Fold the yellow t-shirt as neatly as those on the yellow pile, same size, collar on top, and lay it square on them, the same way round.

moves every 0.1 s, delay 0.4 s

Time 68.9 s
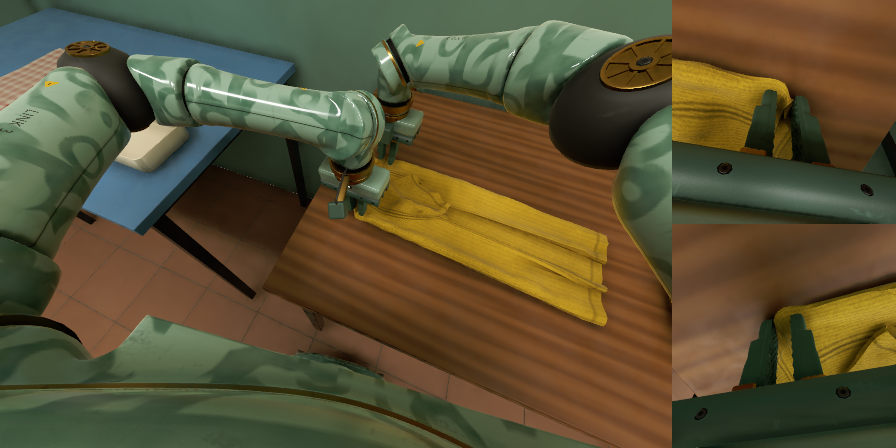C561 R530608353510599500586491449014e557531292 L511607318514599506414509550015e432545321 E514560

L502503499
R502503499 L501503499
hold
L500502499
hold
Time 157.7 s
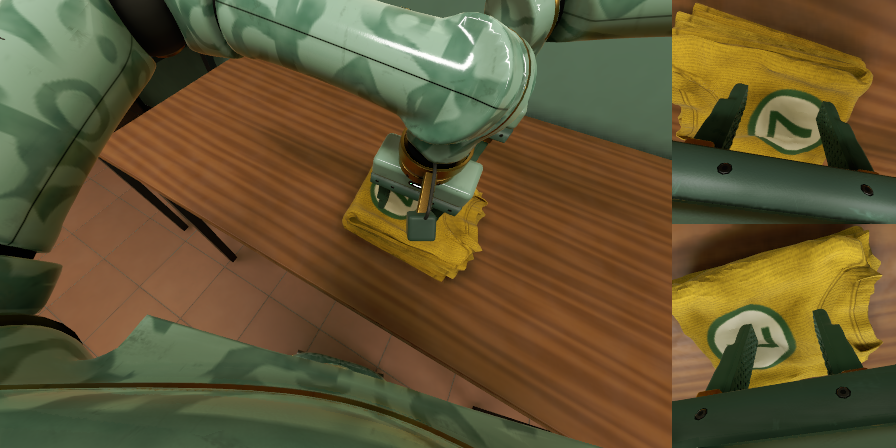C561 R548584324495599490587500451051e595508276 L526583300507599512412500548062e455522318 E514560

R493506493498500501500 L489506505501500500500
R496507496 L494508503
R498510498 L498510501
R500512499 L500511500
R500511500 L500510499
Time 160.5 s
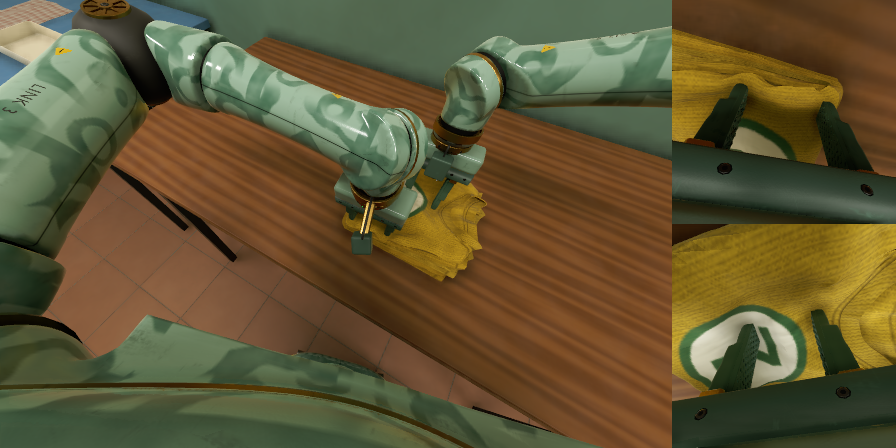C561 R542601319491599485587500451048e594519280 L516601306509598515412500548062e444536322 E514560

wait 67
R500495500 L500498500
R500489499500500499503 L500495500
R500484499 L500493500
R500482500 L500491499
R500481501e497486497 L500489499
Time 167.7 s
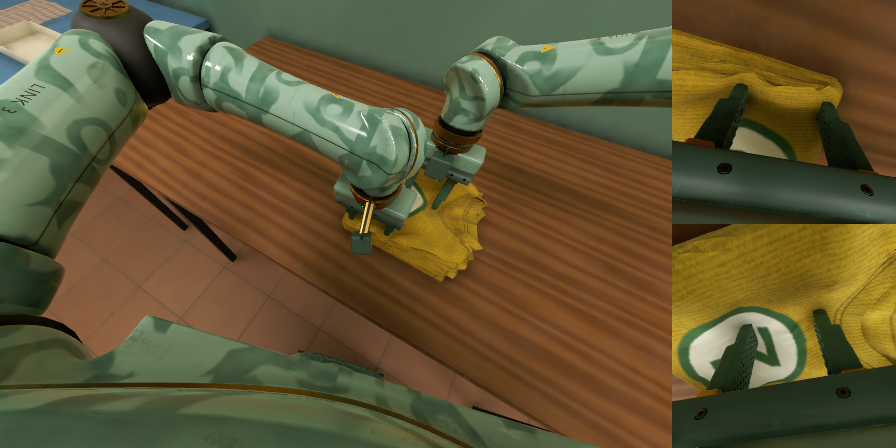C561 R542601319491598485587500451051e594519280 L516600306509598515412500548062e444536322 E514560

R499482503501500499504e494487499 L500487500
R497483511502500499500 L500486500
R495484519502500499503 L500485499
R494488523502500499500 L501485499500501501500
R493493524503500498500 L501485499499501501500
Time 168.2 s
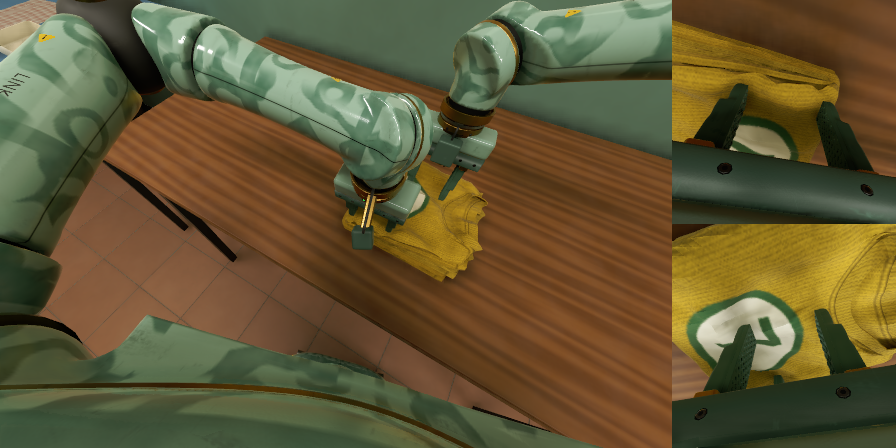C561 R542592319492599485587500451058e594514279 L516596306509598515412500548062e443533321 E514560

R493498523503500498500 L501484498
R493501521503500499500 L502484497
R493504519503500499500 L502485497499500501500
R494505517 L503486496
R495505514502500499500 L504487496
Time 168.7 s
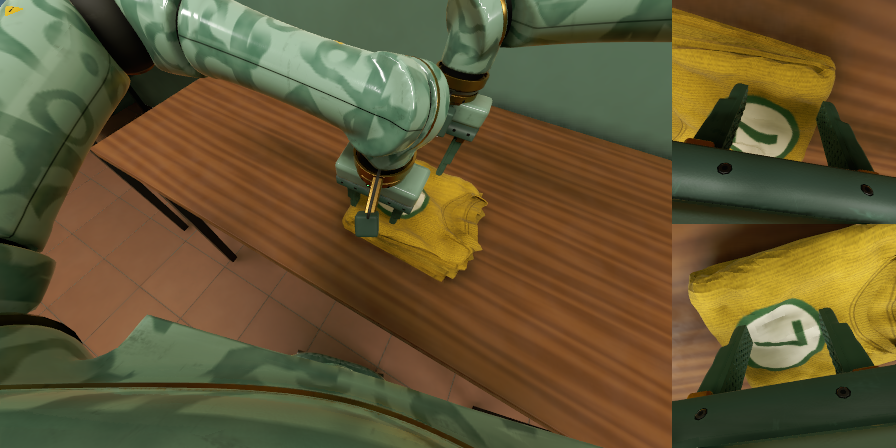C561 R539586330495599489587499451061e587511281 L516588305508599514413500549062e444527321 E514560

R496506511502500499500 L505487495
R498508507 L505488495499499500500
R499510502 L506489494
R500511500 L506491495
R500511499 L506492495e506498499
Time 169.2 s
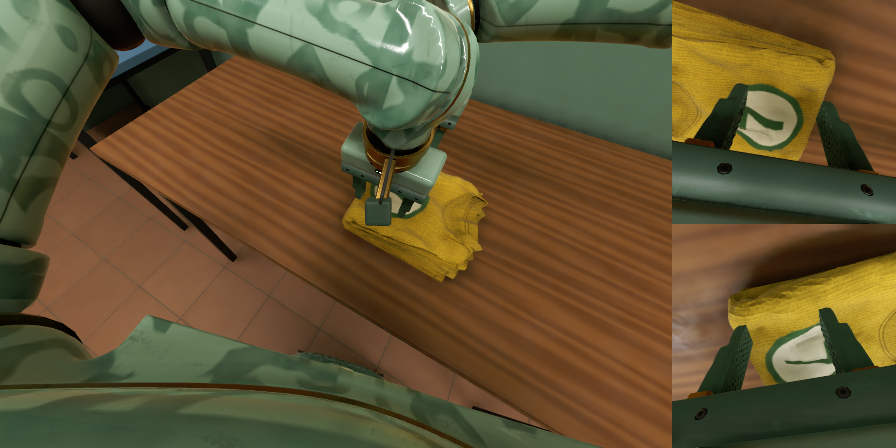C561 R536589339497600493587499452061e579515285 L518581304507599514413500549062e445521319 E514560

R500511499 L505493495
R500511500 L504495496
R500507500 L502497498
hold
L500499499
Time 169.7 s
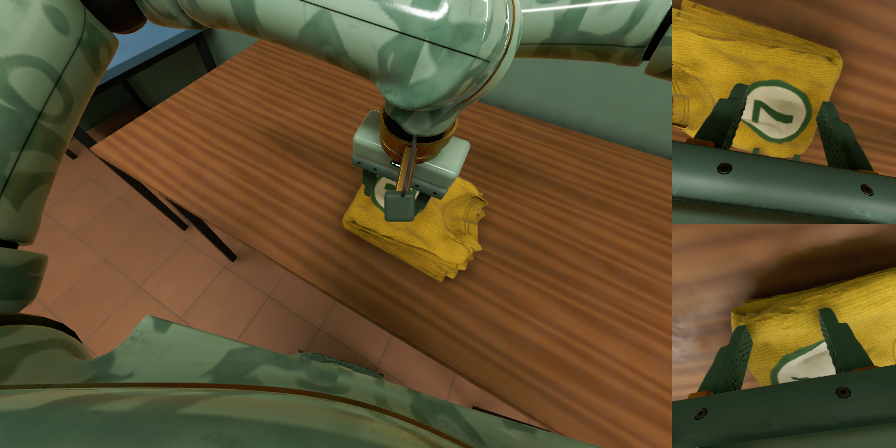C561 R536594340497600494587500451061e577518287 L521576301507599513412500548062e449517318 E514560

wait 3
R500501499
R500504499
R500506499
R499506499
R499505499
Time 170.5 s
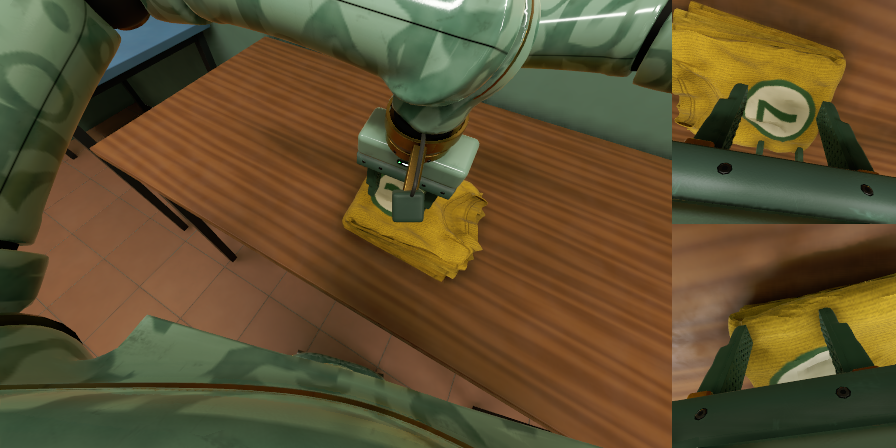C561 R536597340497600494587500451061e577520287 L522575300507599513412500548062e450516318 E514560

R500505499
R500505500
R500504500
hold
hold
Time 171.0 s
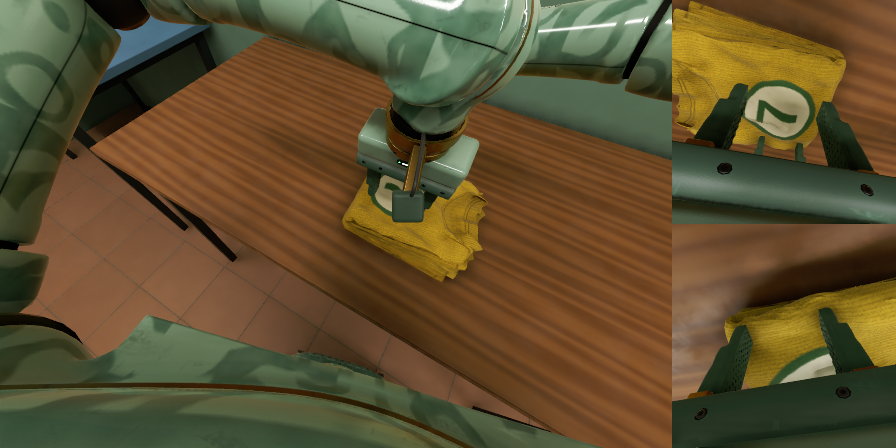C561 R535599340497600494587500451061e577521288 L522575300507599513412500548062e450516318 E514560

hold
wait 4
R500494499
R500487499
R499480499501500501500
R500476499
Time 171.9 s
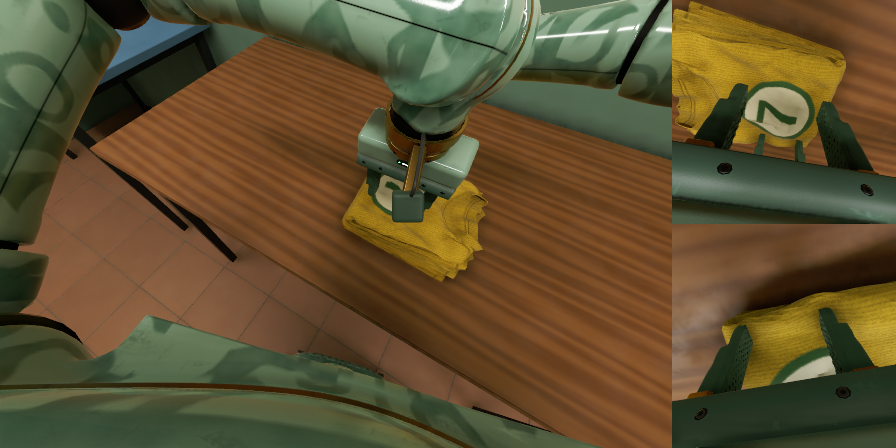C561 R536601340497600494587499451061e577522288 L522575300507599513412500548062e450516318 E514560

R503473498
R505471497
R509471495
R513473494
R516476493
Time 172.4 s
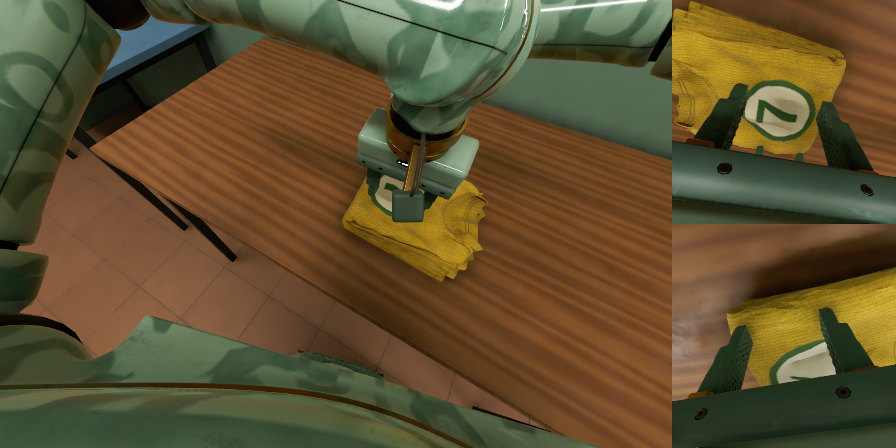C561 R536592340496600495587501451061e578518287 L522575300507599513412500548062e450516318 E514560

R518479492
R519482491
R520485491
R519489491
R516493493
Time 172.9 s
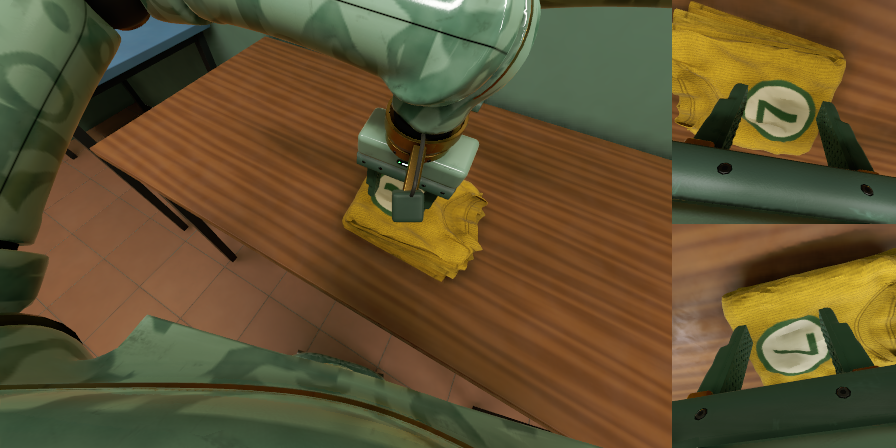C561 R541579338496600495587501451061e583509282 L522575300507599513412500548062e450516318 E514560

R509496496
hold
hold
hold
R496503498500500500496 L494496501
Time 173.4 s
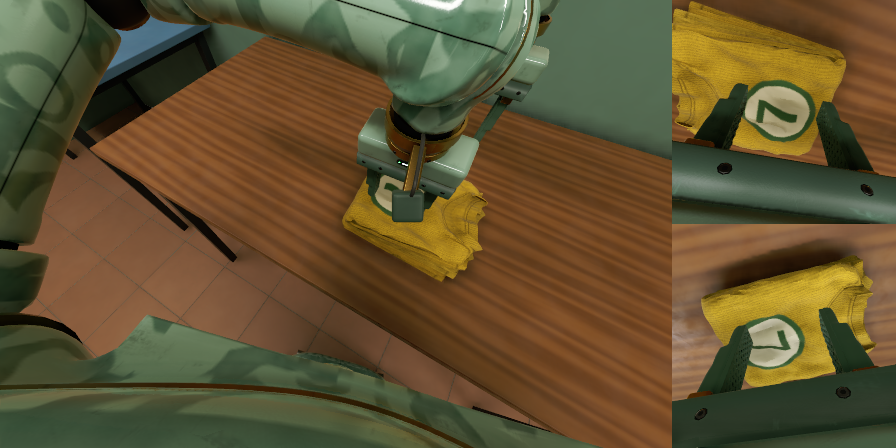C561 R551572334496600495587501451061e591505276 L522575300507599513412500548062e450516318 E514560

R491507497500500500491 L487492503499500500504
R486510497 L481489506
R483512496500500499493 L479488507500500501503
R481515495 L476487508
R481515495500500500493 L473486509500500500503
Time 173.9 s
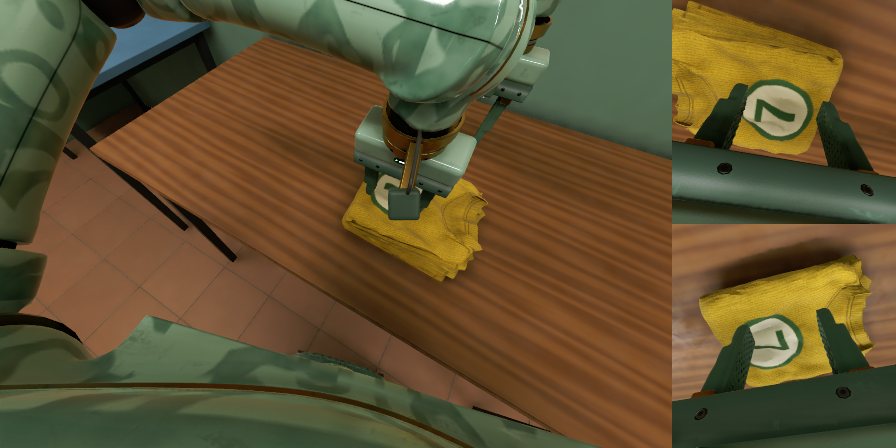C561 R550573333496600494587501451052e591505276 L520574301507599513412500548063e449515318 E514560

R480515496 L470486510
R480516496 L468487511500500500503
R481515496 L467488511499500501500e465502495
R483514495e488504507 L466489511499500501503
R486511496e490502505 L467490512499500501500
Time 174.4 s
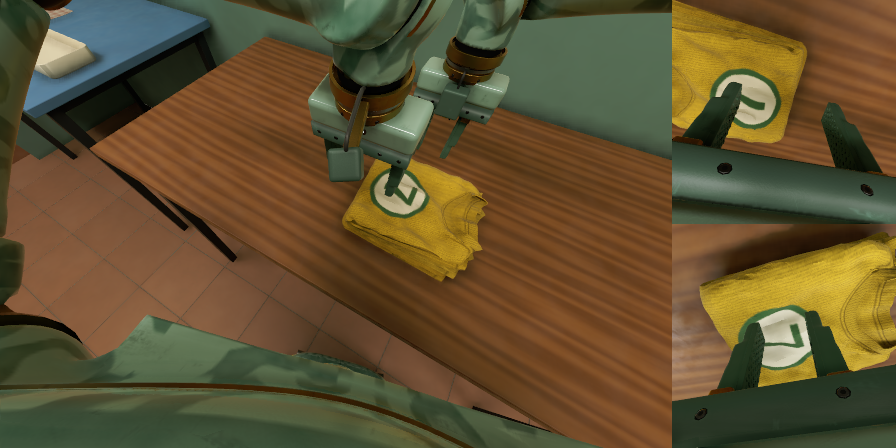C561 R541581331497600494587500451038e588508279 L508567305507599512413500548072e436512317 E514560

R489508497 L467491512499500501500
R494509498 L468493512499500502500
R498511500 L470493512
R500512500 L472494511499500501500
R500511499 L475495509499500501500
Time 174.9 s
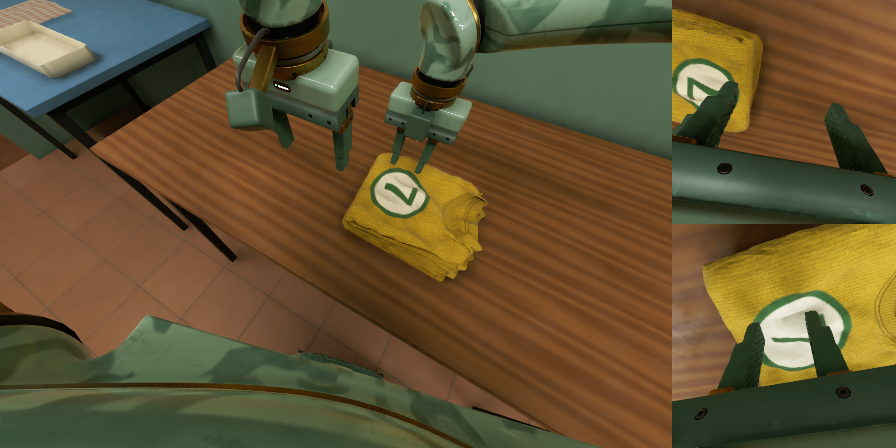C561 R533588329497600494587500451038e583511283 L492562311507599511413501549078e417513314 E514560

R500511499 L479496508
R500511499 L484497507
L491498504
R500502500
R500500500500499500497 L500500499
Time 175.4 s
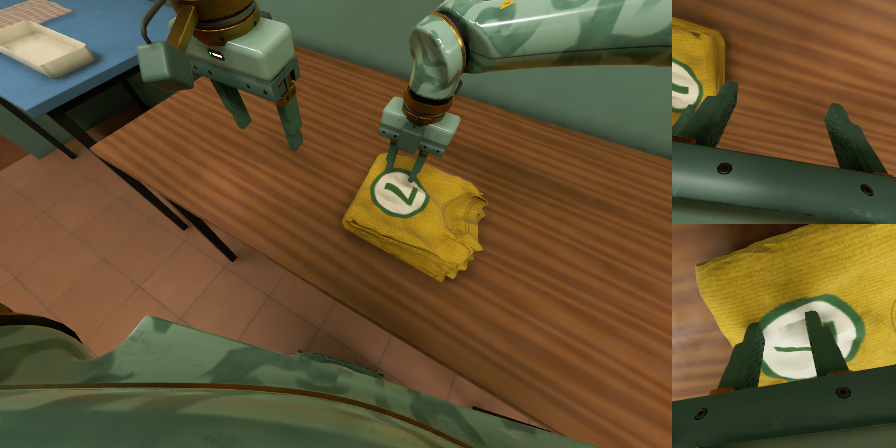C561 R532594329497600494587500451038e582514284 L476558318505599509413500549078e402514308 E514560

L500500499
R500499499
hold
hold
hold
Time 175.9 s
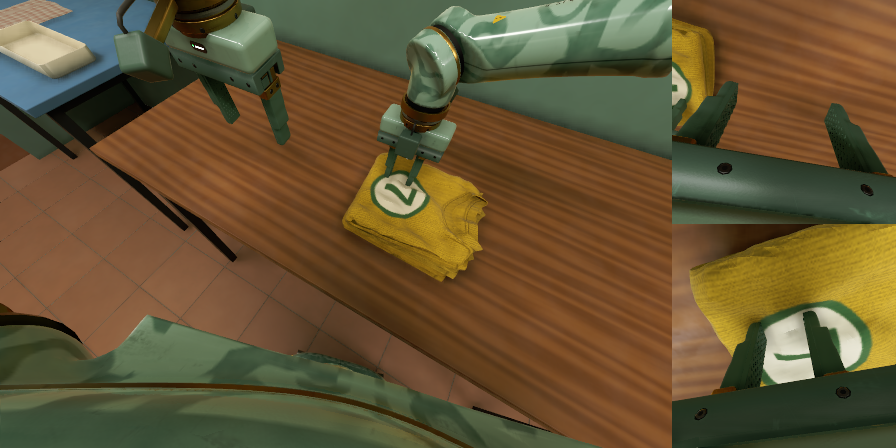C561 R531596329497600494588500452035e582516285 L472558319505599509413500549078e398515306 E514560

R500501500
R500503500500501500500
R500505500
R500505500
R500505500
R500505500
R500506500
R500506499
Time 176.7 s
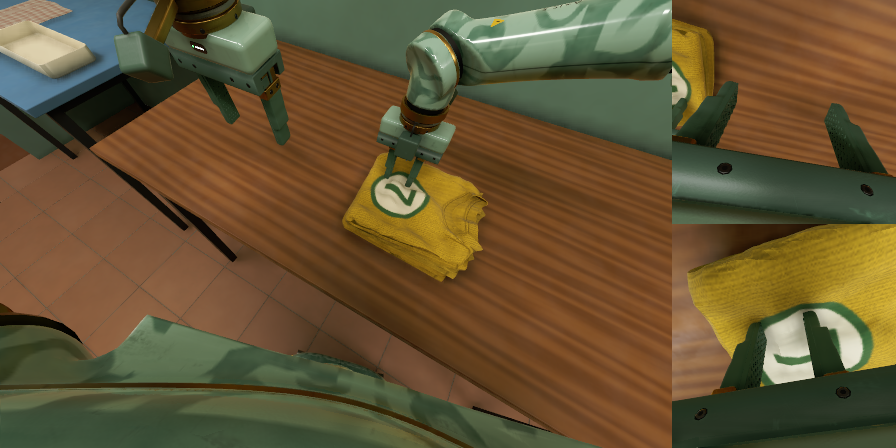C561 R532598329497600494587500451035e582516285 L472558319505599509413500549078e398515306 E514560

R500505499
hold
hold
hold
hold
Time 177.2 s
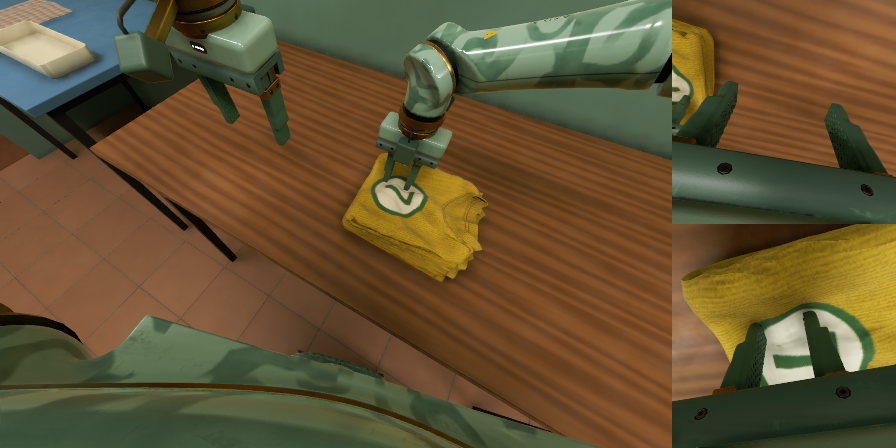C561 R532600329497600494587500451035e581518286 L472558319505599509413500549078e399515306 E514560

R500494499
R500486499
R500479500
R500475500
R502471499
R504468498500500500511
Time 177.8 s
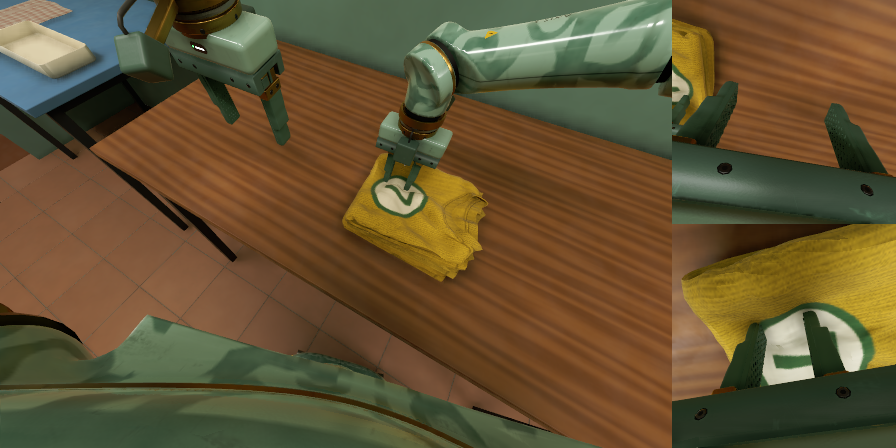C561 R532599329497600494587500451035e581518286 L472558319505599509413500549078e398515306 E514560

R510466497
R515466496499500500516
R518468495
R520470494500500500510
R522472492501500499500
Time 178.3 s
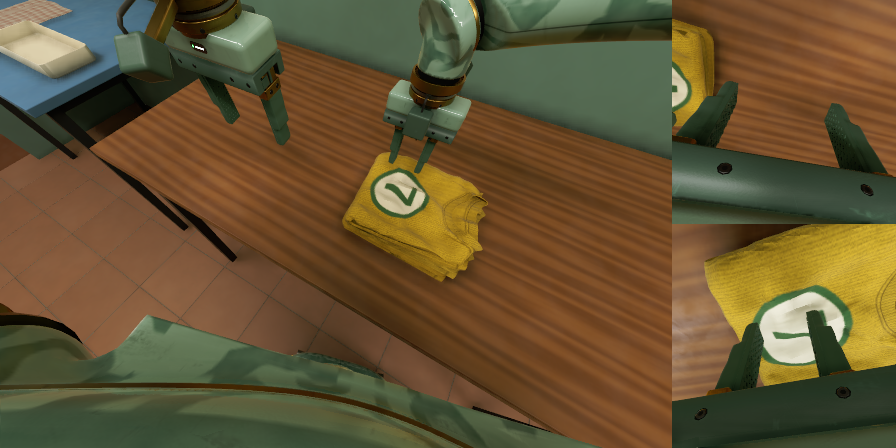C561 R532587329497600494587500451040e583510283 L472558319505599509413500549078e399515306 E514560

R524473490501500499510
R527475488
R528477488500500499504
R529479487
R529480485
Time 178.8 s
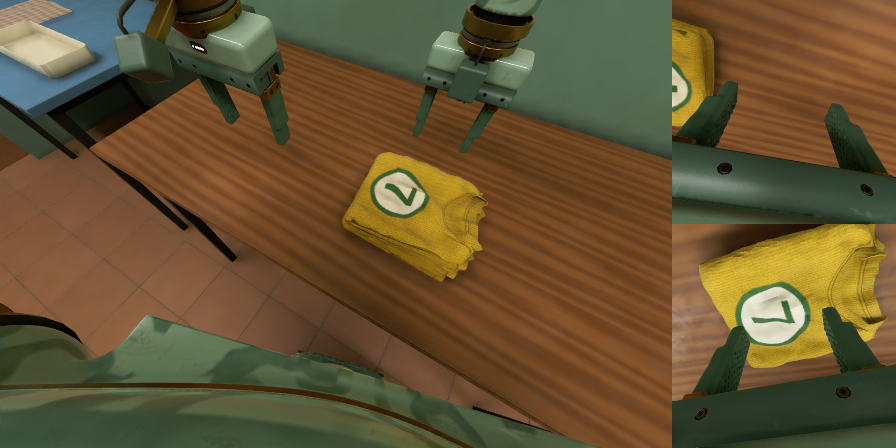C561 R542570327497600495587500451066e589501275 L472558319505599509413500549078e398515306 E514560

R530483485501500500500
R530485485
R528488485500500499500
R525491486500500499500
R522494488
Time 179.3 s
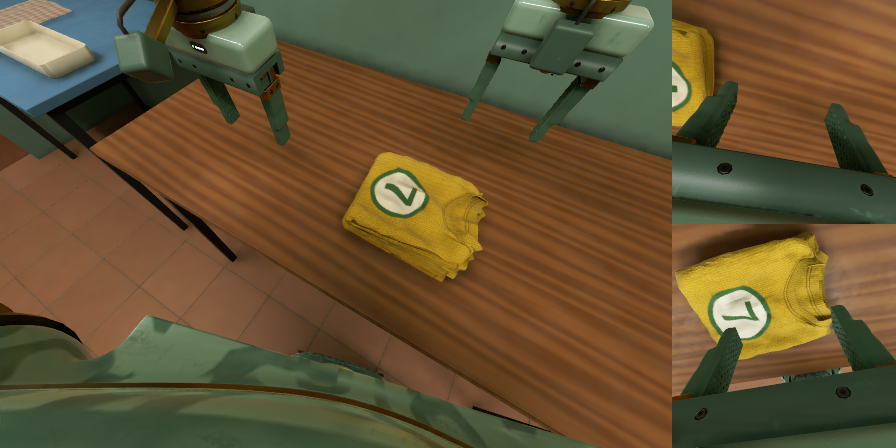C561 R558557319498600495587500451080e600495264 L472558319505599509413500549078e398515306 E514560

R518495490e513504487
R510497494e508505494
R504498498
hold
hold
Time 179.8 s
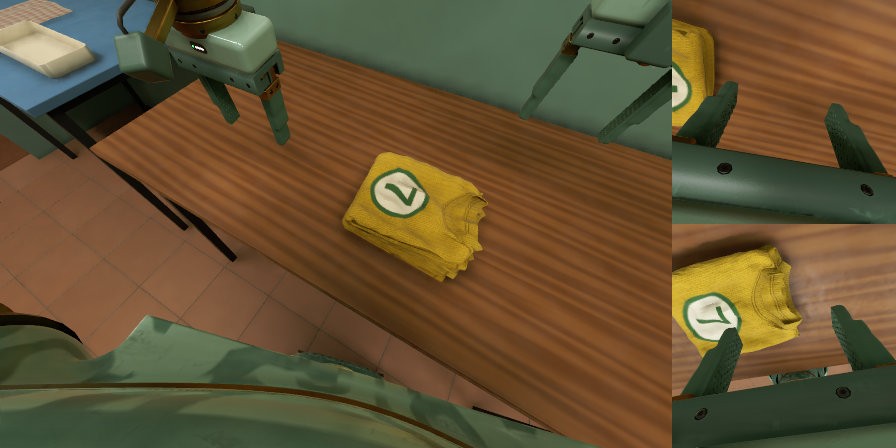C561 R572553313498600497587500451080e609494253 L472558319505599509413500549078e398515306 E514560

hold
hold
hold
hold
hold
